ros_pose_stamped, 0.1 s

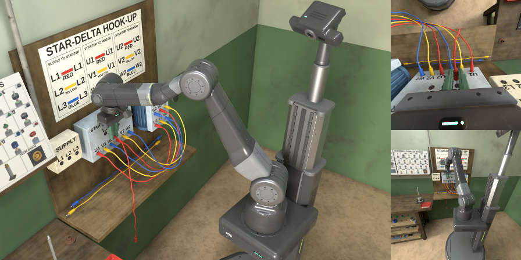R 266 -588 1038, 2 -9 -100, 99 16 1, 11. Base. Camera 939 465 1903, -60 -56 -57, -68 73 0
pose: {position: {x: 0.2658, y: -0.5883, z: 1.0382}, orientation: {x: 0.648, y: 0.761, z: -0.027, w: 0.037}}
gripper: {position: 0.0115}
base: {forward: 0.0000, left: 0.0000, turn_left: 0.000}

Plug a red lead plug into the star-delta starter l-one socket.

pose: {position: {x: 0.2668, y: -0.5913, z: 1.0377}, orientation: {x: 0.648, y: 0.761, z: -0.026, w: 0.028}}
gripper: {position: 0.0000}
base: {forward: 0.0000, left: -0.0001, turn_left: 0.000}
